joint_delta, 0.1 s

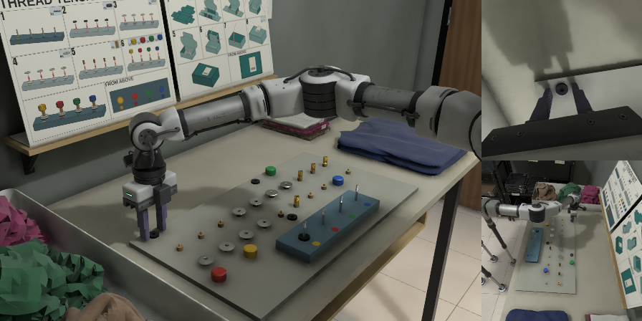R joints -1 90 -102 65 -85 78 -128, 784 344 29, 1 1 -100, 22 -98 0, 38. Torso joints 648. Base. Camera -42 793 597, 70 -59 -40, -64 -77 0

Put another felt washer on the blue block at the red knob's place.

R500498499500498498500482
